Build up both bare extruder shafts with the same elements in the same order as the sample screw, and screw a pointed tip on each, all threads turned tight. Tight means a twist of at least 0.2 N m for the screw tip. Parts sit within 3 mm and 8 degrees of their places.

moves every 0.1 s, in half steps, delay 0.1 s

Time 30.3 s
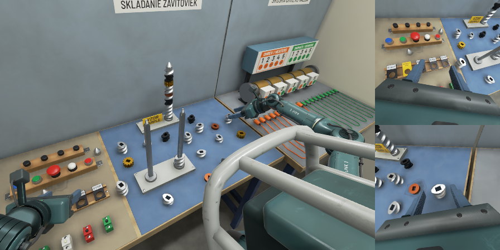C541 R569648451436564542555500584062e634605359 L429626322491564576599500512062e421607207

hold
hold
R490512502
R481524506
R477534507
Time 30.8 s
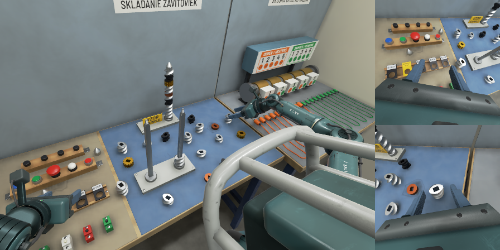C541 R569648452436564542555500584062e633605359 L429626322491564576599500512062e421607207

R482538508
R490536506
R496526502
R500514500
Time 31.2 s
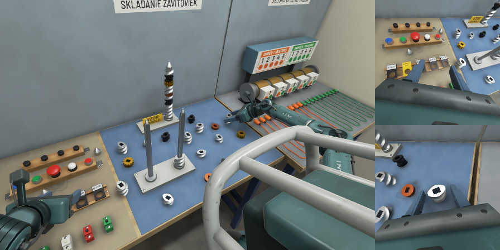C541 R565656453436564542555500584062e630608362 L429626322491564576599500512062e421607207

hold
hold
R500500500500502500460
R500500500500502500460
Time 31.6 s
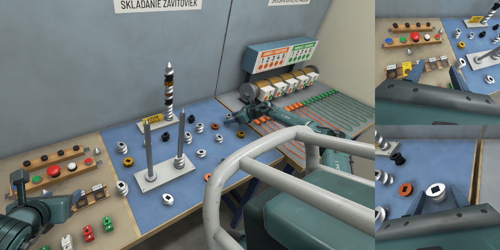C541 R565658453436564542555500584062e629609362 L429626322491564576599500512062e421607207

R500500500500500500460
R500500500500500500460
R500500500500500500460
R500500500500500500490
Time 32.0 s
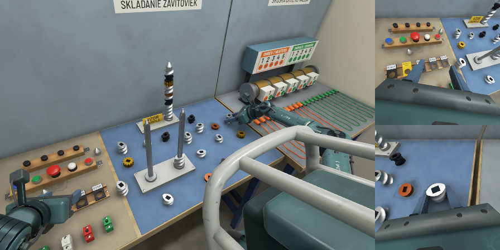C541 R565658453436564543555500583040e630609362 L429626322491564576599500512062e421607207

R500500500500500500490
R500500500500500500490
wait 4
R498476494
R493452488500502500500
R480430467500506500500
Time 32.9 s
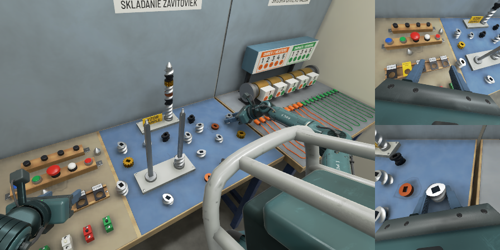C541 R565657453436564542555500583039e630608361 L429626322491564576599500512062e421607207

R469424446500510500500
R460428428501512502500
R455440417498514501500
R453450413498514501500e530482473
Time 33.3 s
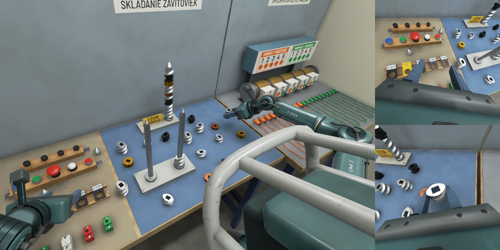C541 R559642443439564547561499579039e637600356 L429626322491564576599500512062e421607207

R452450414498516501500e520490481
R453452413498516501500e512484487
R453450413500516500500
R455450412500516500500
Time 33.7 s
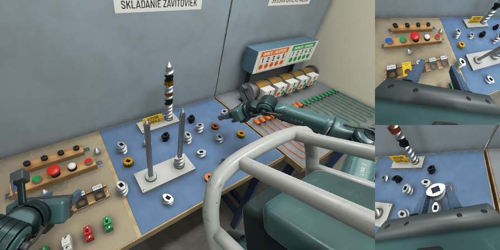C541 R549631424445564553569500572039e642596352 L429626322491564576599500512062e421607207

R454448415498518501500
R455448417498518501500
R454448415500516500500e465444504
R454448415500516500500
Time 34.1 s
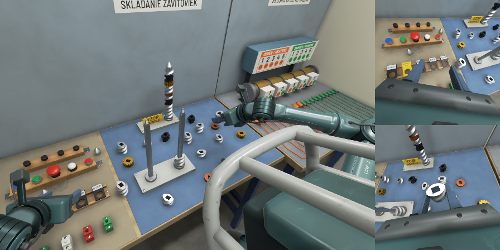C541 R540620406452564560578500563039e639589352 L429626322491564576599500512062e421607207

R455448417500518500500
R453450418498518501500
R449450419498516501500
R447450423500516500500e419422486
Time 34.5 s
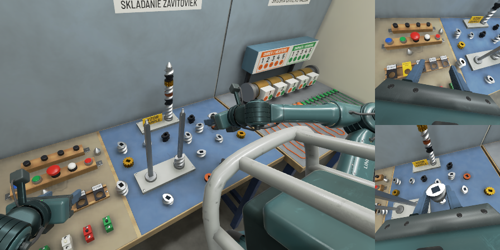C541 R529608385461564566586500551039e624571352 L429626322491564576599500512062e421607207

R445450423500518500500e410420476
R440450427500518500500e405428470
R439452436500516500500e406438465
R447460450500514500500
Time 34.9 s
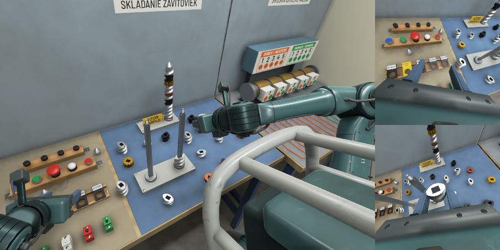C541 R516597369470564570592500540039e604556346 L429626322491564576599500512062e421607207

R460470465500510500500
R478486483
hold
hold
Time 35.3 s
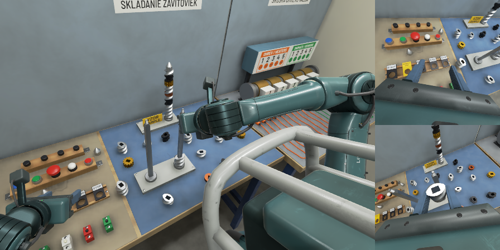C541 R509593362474565572594500534039e596552343 L429626322491564576599500512062e421607207

hold
hold
R495478513500502500500
R489456526
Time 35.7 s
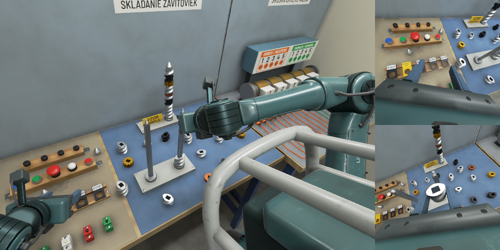C541 R509593362474564572594500534039e596552343 L429626322491564576599500512062e421607207

R486452538500502500500
R482462546
R482482546
R486502538
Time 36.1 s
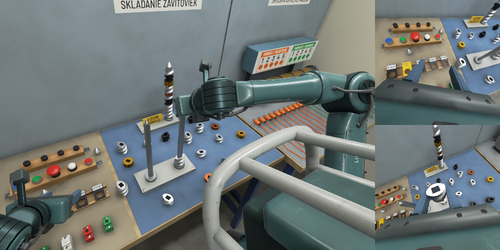C541 R506584370475565572594500533039e594552343 L429626322491564576599500512062e421607207

R492516523
R497524508
R500526500
R502528499
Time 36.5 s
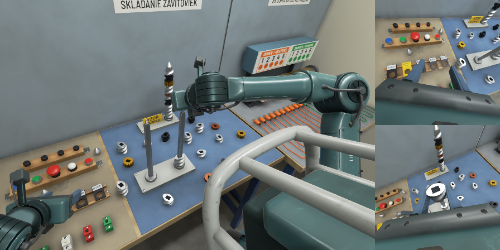C541 R504587375475565572594500533039e593554346 L429626322491564576599500512062e421607207

R502532499e501502502
R501540497
R500562500
R500586500
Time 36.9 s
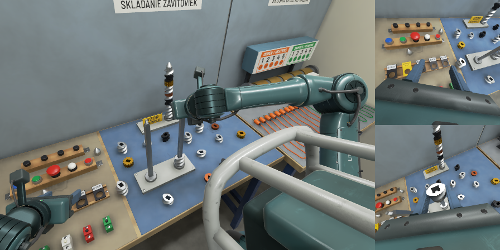C541 R504594375475564572595500533039e593555347 L429626322491564576599500512062e421607207

R500602500
R502610499e477526523
R502614499e471528523
R502610499e467534524
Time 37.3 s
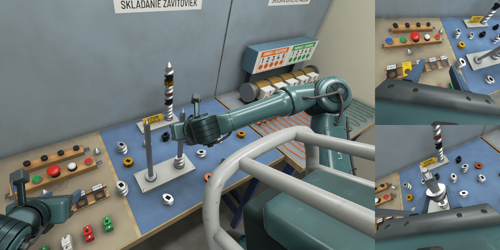C541 R504615375475564572594500533039e589560352 L429626322491564576599500512062e421607207

R502604499e465538525
R502594499e468536522
R502566499
R502542499
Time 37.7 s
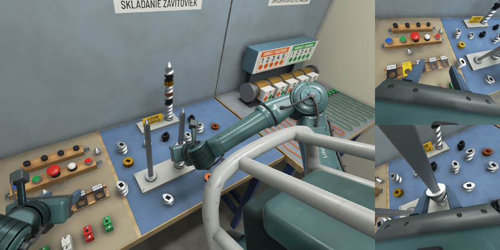C541 R504637375475564572594500533039e582568357 L429626322491564576599500512062e421607207

R502518499
hold
hold
R502508499497502499523
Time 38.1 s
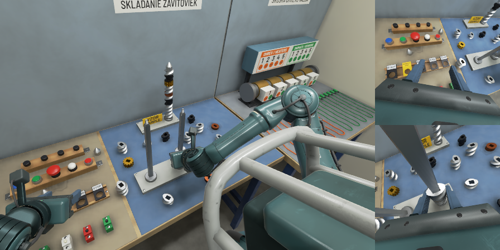C541 R504641375474563573594500533039e580570358 L429626321491564576599500512062e421607207

hold
R500500500
hold
hold
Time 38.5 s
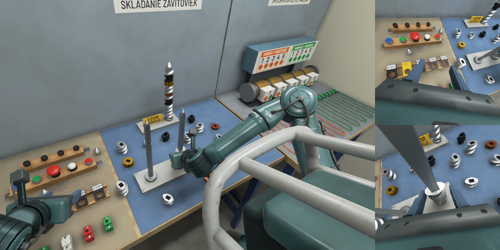C541 R504643375475564572595500532062e580571358 L429626322491564576599500512062e421608207

hold
R508492482500498500500
R516484461500496500500
R523474456500490500500
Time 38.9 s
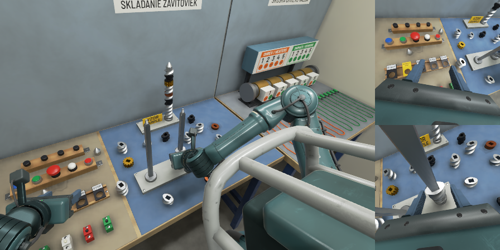C541 R505642374475564572595500532062e580570358 L429626322491564576599500512062e421608207

R528470467500484500500
R525464488500476500500e570482493
R518458506500468500500e590490493
R509452516500464500500e597500495
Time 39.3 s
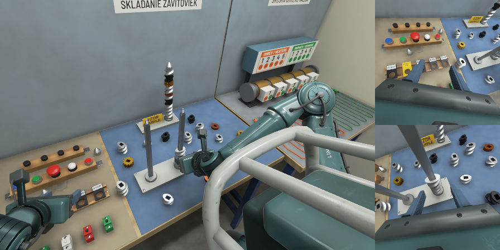C541 R510635367467564569590500543062e590566356 L429626322491564576599500512062e421608207

R505448517498464501500e595508494
R513450516498464501500e595514489
R527456517500466500500
R550472523501470502500
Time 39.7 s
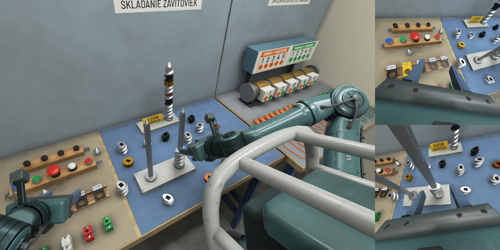C541 R513624371448564556573500568062e616569354 L429626322491564576599500512062e421607207

R572490529501474502500
R588506531500478500500
R593516531500482500500e611602465
R595526530500486500500e600616459
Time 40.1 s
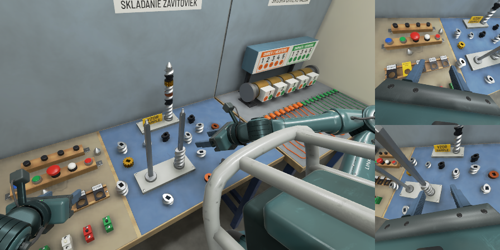C541 R527622377439564547562500579062e635580350 L429626322491564576599500512062e421607207

R595534530502488499500e585616450
R593538527502488499500
R592542523500488500500
R591548521500488500500
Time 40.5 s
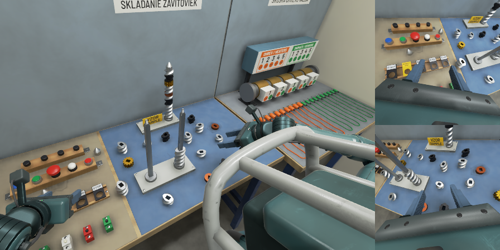C541 R550629384435564540553500585062e658610335 L429626322491564576599500512062e421608207

R587552518502490499500
R585558513502490499500
R579556509500490500500e516564435
R563548506499492498500e510548451
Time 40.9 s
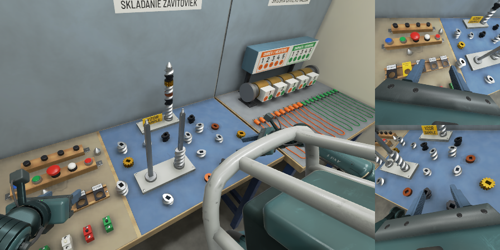C541 R567640387432564536547500588062e663623323 L429626322491564576599500512062e421608207

R543536504501494497500
R522522502
hold
hold
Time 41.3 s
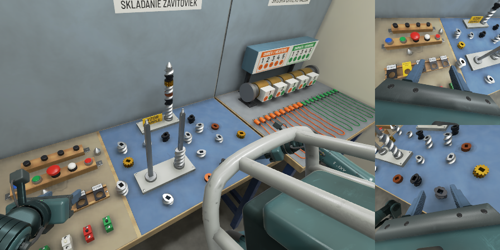C541 R577648387431564533542500591062e665630315 L429626322491564576599500512062e421608207

hold
R493512505
R489526511
R487538512e501474513
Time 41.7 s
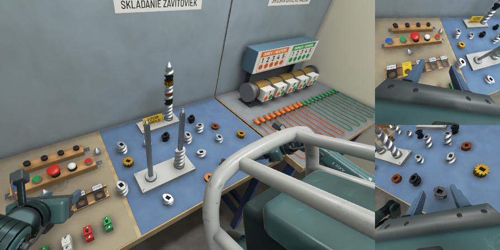C541 R576649388431564533543500591062e665629316 L429626322491564576599500512062e421608207

R489540509e501472513
R492536506e503478507
R497526503e502486504
R500514500
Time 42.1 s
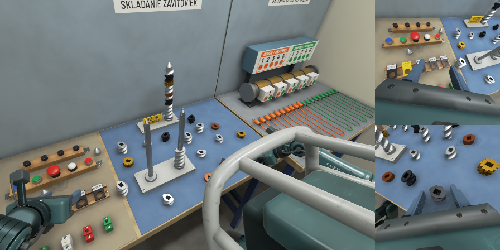C541 R574657390431564533542500591062e665625318 L429626322491564576599500512062e421608207

hold
hold
R500498500500502500460
R500498500500502500460
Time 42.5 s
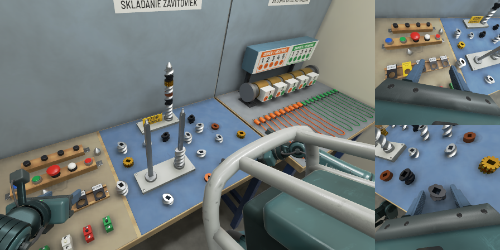C541 R574658390431564533543500591062e665624318 L429626322491564576599500512062e421607207

R500500500500500500460
R500500500500500500460
R500500500500500500460
hold
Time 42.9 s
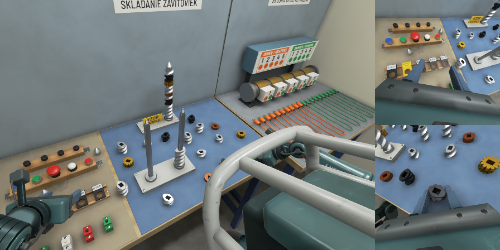C541 R574658390431564533543500590039e665624318 L429626322491564576599500512062e421607207

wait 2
R502476499
R503448497500498500500
R505418491
R507398486500496500500
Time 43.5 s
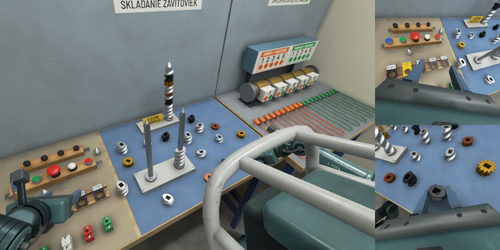C541 R574651389431564533542500591039e665624318 L429626322491564576599500512062e421607207

R510388483500496500500e499504507
R511388480500496500500e495500515
R509388479500494500500e493490525
R507390480500494500500
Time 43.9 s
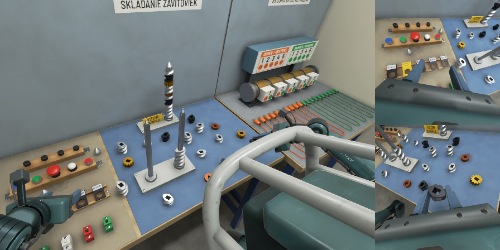C541 R576630386430564531541500591039e665624320 L429626322491564576599500512062e421607207

R505388481500494500500
R503388481500492500500
R498386484500492500500
R490388487500492500500
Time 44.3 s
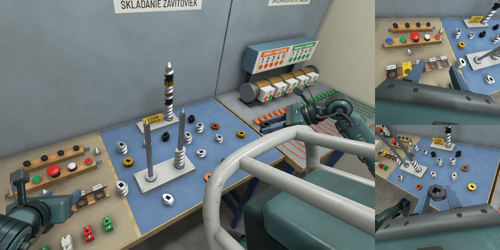C541 R577603381429565527535500594039e661614329 L429626322491564576599500512062e421607207

R481390491501492502500
R474390494501492502500
R462394496500492500500
R450402499500492500500e452416537
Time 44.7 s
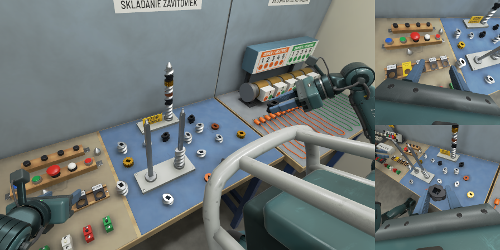C541 R574583379427564523530500595039e656603337 L429626322491564576599500512062e421607207

R431416500500494500500e449418529
R418436499501496502500e448428526
R405474496
R399510492501502502500
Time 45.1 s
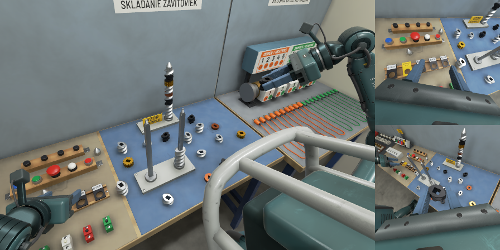C541 R560565378426565519525500597039e645586344 L429626322491564576599500512062e421608207

R403540486500506500500
R410558481500510500500
R415570479501510502500
R420576479501510502500e480490510
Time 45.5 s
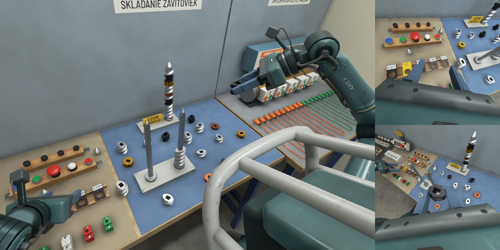C541 R539571375427565522529500596039e638581348 L429626322491564576599500512062e421607207

R422576478500510500500
R426572478500512500500
R440560481500510500500
R457540485500506500500
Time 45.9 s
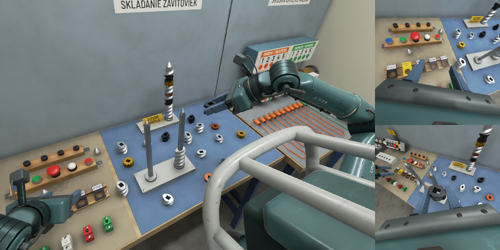C541 R522587371429565528537500593039e632578351 L429626322491564576599500512062e421607207

R477522492
hold
hold
hold
